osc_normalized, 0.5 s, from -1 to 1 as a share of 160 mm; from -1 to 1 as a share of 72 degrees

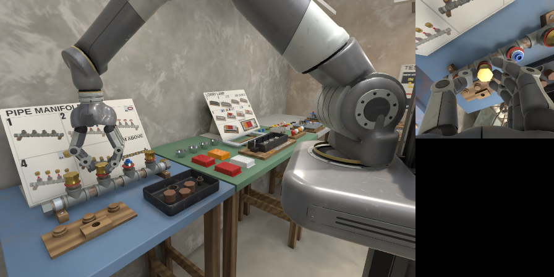R 665 142 963, 0 0 -100, -71 -71 0, 30, tips 0 -27 176, 30 22 177, 0 26 179, -30 22 177. Base. Camera 119 510 1199, 45 -85 -27, -88 -47 -1

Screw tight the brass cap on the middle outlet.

[0.005, 0.000, 0.004, 0.003, -0.001, 0.099, 0.48, 0.000, -0.062, 0.007, 0.000, 0.025, 0.000, 0.000, 0.061, 0.006, 0.000, 0.034, -0.001, 0.000, 0.000, 0.000]
